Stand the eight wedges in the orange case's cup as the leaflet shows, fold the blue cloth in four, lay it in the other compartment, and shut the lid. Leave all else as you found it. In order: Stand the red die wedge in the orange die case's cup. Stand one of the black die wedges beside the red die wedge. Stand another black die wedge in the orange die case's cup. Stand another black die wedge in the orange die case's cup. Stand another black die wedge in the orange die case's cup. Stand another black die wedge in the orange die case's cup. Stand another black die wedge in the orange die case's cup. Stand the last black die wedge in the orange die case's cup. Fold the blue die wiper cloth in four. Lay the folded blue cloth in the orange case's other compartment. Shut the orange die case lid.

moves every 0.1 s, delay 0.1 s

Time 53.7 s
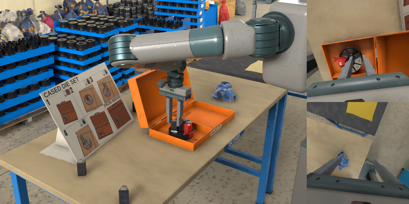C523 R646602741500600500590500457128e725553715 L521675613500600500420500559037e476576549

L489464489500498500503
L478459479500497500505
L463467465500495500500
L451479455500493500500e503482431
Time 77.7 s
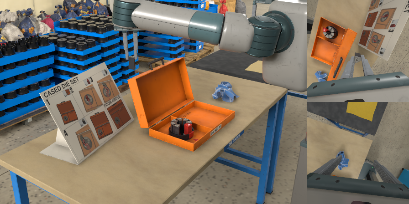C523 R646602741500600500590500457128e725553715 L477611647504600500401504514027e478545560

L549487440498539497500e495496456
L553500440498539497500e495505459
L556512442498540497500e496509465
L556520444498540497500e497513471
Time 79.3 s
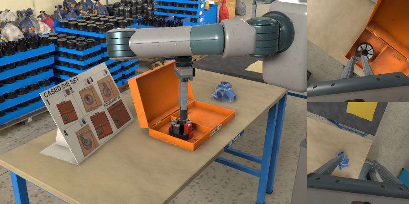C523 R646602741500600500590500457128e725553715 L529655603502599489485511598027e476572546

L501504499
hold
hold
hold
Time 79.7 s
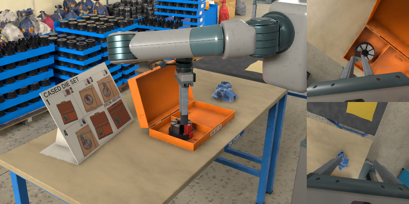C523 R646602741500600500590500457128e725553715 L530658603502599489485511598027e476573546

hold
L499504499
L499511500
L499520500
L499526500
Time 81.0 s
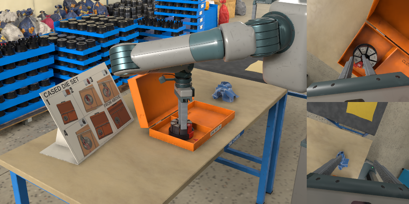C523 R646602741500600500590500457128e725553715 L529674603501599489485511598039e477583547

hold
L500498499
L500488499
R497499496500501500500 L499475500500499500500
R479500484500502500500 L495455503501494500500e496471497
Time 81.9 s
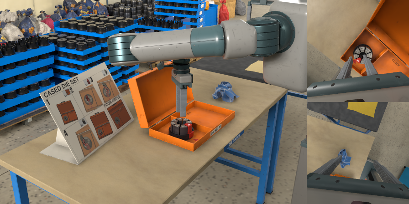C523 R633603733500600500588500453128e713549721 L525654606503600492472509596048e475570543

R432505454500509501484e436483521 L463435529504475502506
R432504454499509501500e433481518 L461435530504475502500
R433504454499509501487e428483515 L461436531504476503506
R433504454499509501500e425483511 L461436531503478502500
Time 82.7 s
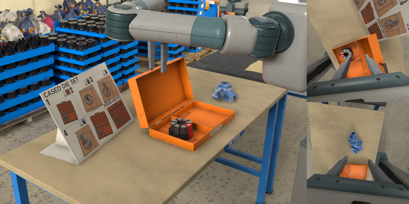C523 R588606704501600500577500436069e666538729 L501614625501600500431501573060e476549544

R432504455500509501492 L493486505
R433504455499507501500e421495484 L498495501
R435505456499505501500e425496480
R444504462
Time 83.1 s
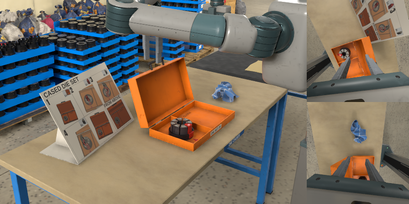C523 R566608689501600500570499429060e640536724 L498610628501600499431501572060e476547546

R456503470
R473501481
hold
hold
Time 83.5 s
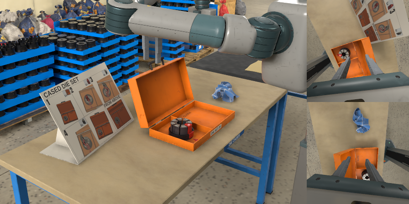C523 R552609680501600500569499428060e627536719 L497610627500600500431501572060e476547546

hold
hold
hold
hold
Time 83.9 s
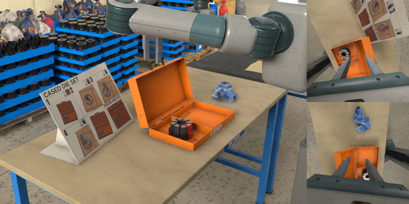C523 R551609680500600499569500428060e627536719 L497610627500600500431501572060e476547546

hold
R503499501 L503499501
R504499501
hold
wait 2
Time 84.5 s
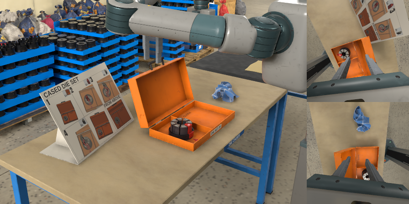C523 R552609680500600499569500428060e627536720 L498610628500600500431501572060e476547546

hold
B500499500
B500494501
B500485503
B500476505
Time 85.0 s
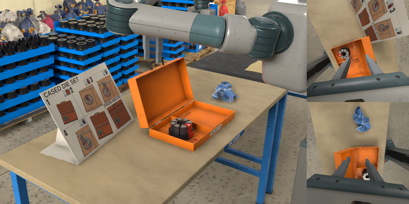C523 R552609680500600500569500428060e629536722 L498610628501600500430501572060e478547547

R504500503500500501500 B500468506
B500460508
B500452510
B500446511
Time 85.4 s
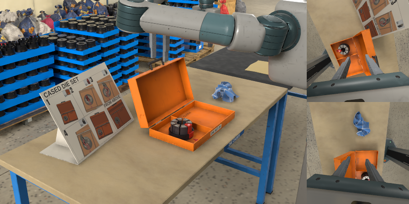C523 R561609689500600500571500429060e637536733 L508610636500600500429501570060e490547555

B500441511
R502499500 B500436512
B500432513
B500429514
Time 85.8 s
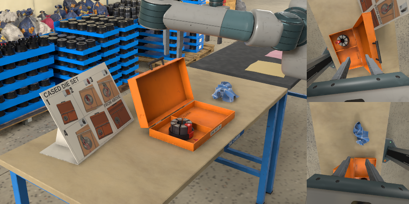C523 R575609704500600500573500432060e650536751 L524610649500600500427501568060e510547568

B500427514
B500427515
B500428514
B500430514
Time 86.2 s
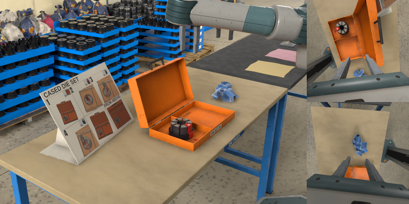C523 R591609723500600500576500435060e664536773 L543610666500600500424501565060e532547584

B500433513
B500436513
B500441511
B500447510
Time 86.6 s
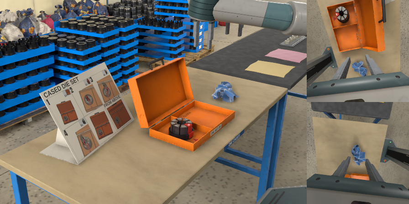C523 R605609741500600500578500438060e676536793 L559610682500600499421501562060e551547599

B500455509
B500462508
B500470506
B500478504
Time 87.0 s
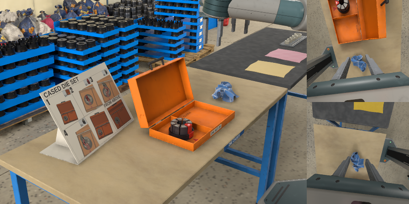C523 R615609753499600499580500440060e683536805 L570609693500600499420501560060e562547609

B500487503
hold
hold
hold
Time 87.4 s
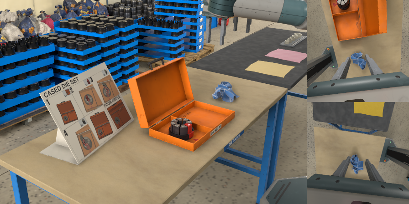C523 R617609756500600499580500441060e684536808 L572609696500600499419501559060e564547611

hold
hold
hold
R517499520500490500500 L506507505500505499495
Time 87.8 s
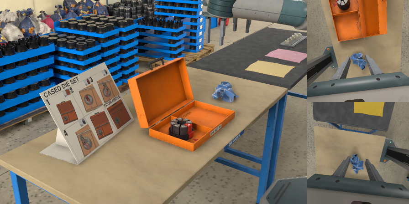C523 R616609756500600500580500441060e684536808 L572610695500600500419501559060e564547611

R531499538500481500500 L510516508500511497491
R543499554500473500500 L514523512500522494500
R548500560500470500500 L517525514499532492495
R550500561500469500500e564512528 L517524514498539491500
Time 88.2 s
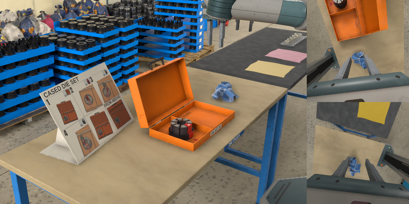C523 R625609767500600500591500458060e699539817 L574615698504600499429504571046e563551615

R547499557500471500500 L516525512497542490496
R534499541500479500500 L515525510496542490500
L515525510496542490495e499517536
L514525509494542491500e501515542
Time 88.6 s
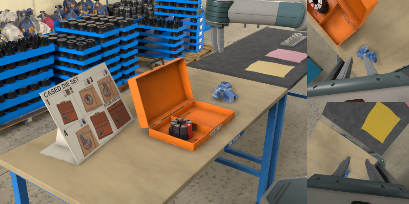C523 R639609785499600499599501487060e716542823 L579623702514599491469513594037e563558624

R501499501501499499500e499500500 L512526509493543492496e501514544
L512526509492543493500
L512524509492543494495
L512525508491542495500e508511550
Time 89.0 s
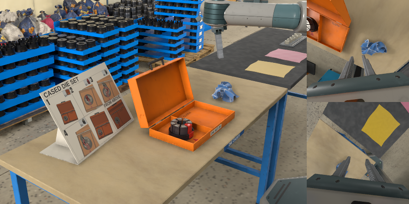C523 R639609786500600499599500489060e716542823 L583632705515596476518521596028e563562639

L511524509490542496500e510502551
Re497500499 L510524509490542497500e513496553
L508524510490543499500e516488554
L507524510490543500500e518491553
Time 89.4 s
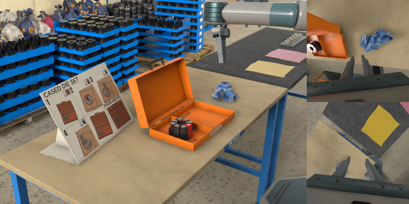C523 R639609786500600500599500489060e716542823 L587640709505592461561528574028e567562655

L506523511490543501497
L506524511490542502497e521498549
L506524512490541503497e523495548
L506524512491537504497
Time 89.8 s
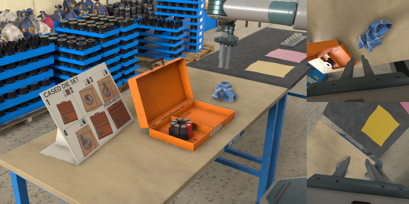C523 R639609786500600500599500489060e716542823 L589648712483587453587535534028e573560671

L507525512493531504497
L508526512496521503497
L508527510
L506524506
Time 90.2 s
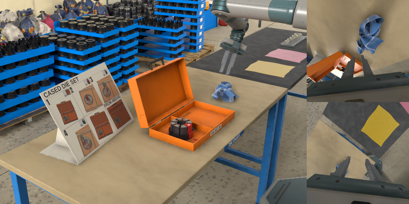C523 R639609786500600500599500489060e716542823 L591657717464582455591540501025e579563682

L503519502
L502512500
hold
hold
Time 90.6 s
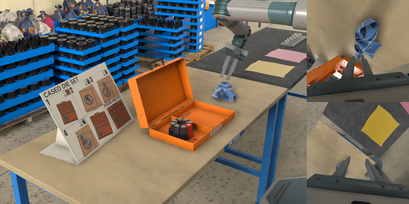C523 R639609786500600500599500489060e716542823 L592663718463582456591541499025e580566683

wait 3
R500499498
R499499497 L499499498
L499499497
R499499497
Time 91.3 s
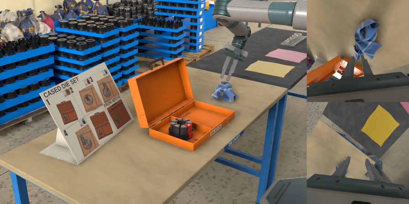C523 R639609786500600500599500489060e716542823 L592663718463582456591541499025e580567683

hold
hold
hold
L497507495
L493515491
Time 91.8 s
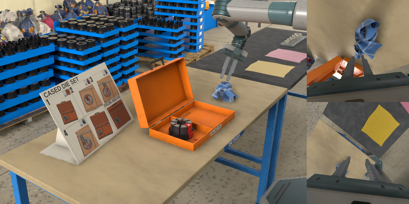C523 R639609786500600500599500489060e716542823 L591664718463582456591541499025e580567683

L490522487
L489523487
L491520488
L493516490
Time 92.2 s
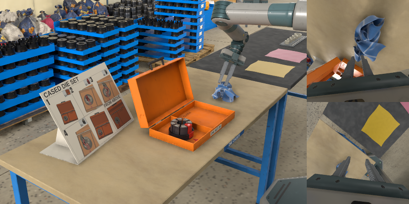C523 R639609785500600500599500489060e716542823 L588671714463582456591541499025e579571680

L492511492
L489506494
L489503495
L491501496500500500475
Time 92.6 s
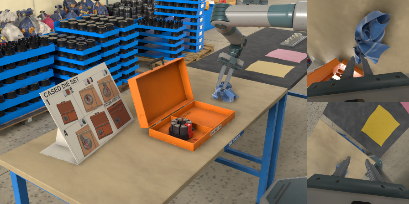C523 R639609786500600500599500489060e716542823 L585674712463582456591541499025e577573678

L494500497
hold
L499499499
hold
